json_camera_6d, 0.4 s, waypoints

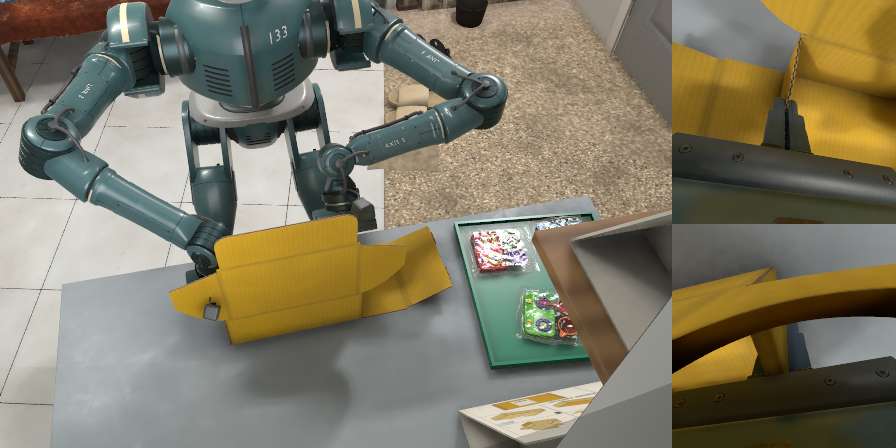R -206 164 1212, 1 63 78, -97 19 -15, 10. L 30 85 1213, 15 96 23, -97 18 -14, 2. Base. Camera 1824, -1 -62 -79
{"right": {"position": [-0.206, 0.164, 1.212], "rotation": [0.244, 0.755, -0.609, -0.970, 0.194, -0.148], "gripper": 0.010}, "left": {"position": [0.030, 0.085, 1.213], "rotation": [0.176, 0.204, -0.963, -0.973, 0.184, -0.139], "gripper": 0.002}, "base": [0.000, 0.000, 0.000]}

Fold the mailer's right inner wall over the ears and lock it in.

{"right": {"position": [-0.206, 0.176, 1.228], "rotation": [0.257, 0.759, -0.599, -0.967, 0.205, -0.155], "gripper": 0.020}, "left": {"position": [0.030, 0.088, 1.215], "rotation": [0.178, 0.215, -0.960, -0.973, 0.183, -0.140], "gripper": 0.000}, "base": [0.000, 0.000, 0.000]}
